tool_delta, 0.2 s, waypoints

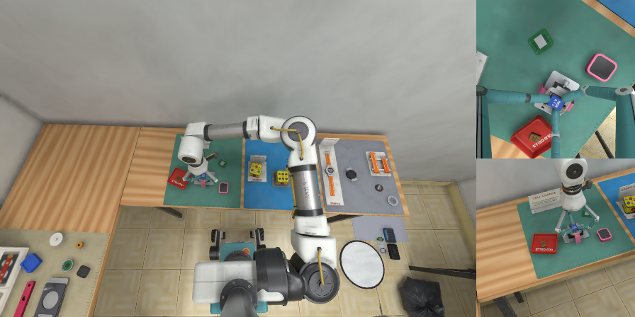R -164 901 296, 0 100 0, -5 0 -100, 23, tips 0 -18 167, 16 9 167, -15 9 167. Camera 913, 0 92 40, 100 0 0

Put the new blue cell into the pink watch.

R500500495500500500502t500498500i501501500m499501500
